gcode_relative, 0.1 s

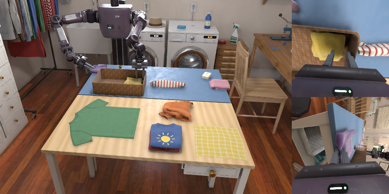R 448 -139 15, 0 89 -47, 0 47 89, 10. L 677 294 78, 0 0 -100, -1 100 0, 38. Base. Camera 2287 490 870, -85 -8 -51, -10 100 0

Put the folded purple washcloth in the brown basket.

T1 G91 G1 X0.0 Y0.0 Z0.0 A0.0 B0.0 C0.0 S7.4
T2 G91 G1 X-0.5 Y-0.3 Z10.7
